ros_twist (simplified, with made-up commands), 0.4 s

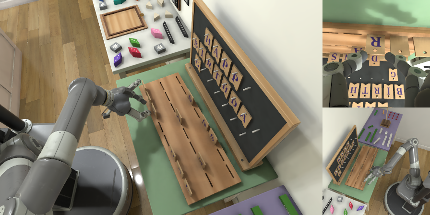R 494 219 107, 61 24 -75, -36 93 0, 38, tips 0 -32 176, 30 125 157, 0 29 178, -30 122 159. Base. Camera 630 -249 851, -7 53 -85, 100 0 -8

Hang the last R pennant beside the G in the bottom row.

twist: {linear: {x: 0.031, y: 0.012, z: -0.045}, angular: {x: 0.00, y: 0.00, z: 0.00}}
gripper: {position: 0.038}
thumb: {thumb_x: 0.000, thumb_y: 0.000, thumb_z: 0.000}
index: {index_x: 0.000, index_y: 0.000, index_z: 0.000}
middle: {middle_x: 0.000, middle_y: 0.000, middle_z: 0.000}
ring: {ring_x: 0.000, ring_y: 0.000, ring_z: 0.000}
cmd_vel: {linear: {x: 0.000, y: 0.000}, angular: {z: 0.000}}
